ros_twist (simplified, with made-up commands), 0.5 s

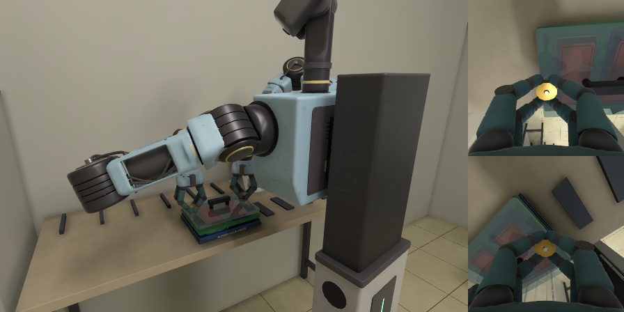R 325 4 883, 0 0 -100, -73 -68 0, 0, tips 19 -8 129, 19 7 130, -19 10 130, -19 -9 130. L 349 202 884, 0 0 -100, -19 -98 0, 7, tips 19 11 130, 19 -12 131, -19 -7 129, -19 7 130. Base. Camera -347 529 1267, 78 -56 -27, -59 -81 -1

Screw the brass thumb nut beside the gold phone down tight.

right_twist: {linear: {x: -0.001, y: 0.001, z: -0.001}, angular: {x: 0.00, y: 0.00, z: -1.99}}
right_gripper: {position: 0.000}
right_thumb: {thumb_x: 0.000, thumb_y: 0.000, thumb_z: 0.000}
right_index: {index_x: 0.000, index_y: 0.000, index_z: 0.000}
right_middle: {middle_x: 0.000, middle_y: 0.000, middle_z: 0.000}
right_ring: {ring_x: 0.000, ring_y: 0.000, ring_z: 0.000}
left_twist: {linear: {x: 0.000, y: -0.001, z: 0.000}, angular: {x: 0.00, y: 0.00, z: -2.05}}
left_gripper: {position: 0.000}
left_thumb: {thumb_x: 0.000, thumb_y: 0.000, thumb_z: 0.000}
left_index: {index_x: 0.000, index_y: 0.003, index_z: -0.001}
left_middle: {middle_x: 0.000, middle_y: -0.004, middle_z: 0.000}
left_ring: {ring_x: 0.000, ring_y: 0.000, ring_z: 0.000}
cmd_vel: {linear: {x: 0.000, y: 0.000}, angular: {z: 0.000}}
